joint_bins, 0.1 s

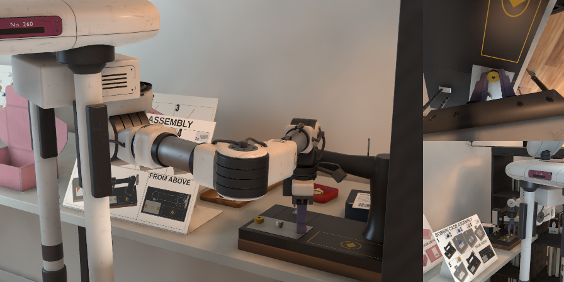R joints 84 90 -92 123 88 -88 77, 612 -158 923, 0 -1 -100, -62 -78 0, 23. Torso joints 680. Base. Camera -306 -1257 1505, 50 82 -26, 85 -52 0

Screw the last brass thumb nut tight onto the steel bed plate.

128 128 128 128 128 128 136 1 128 128 128 128
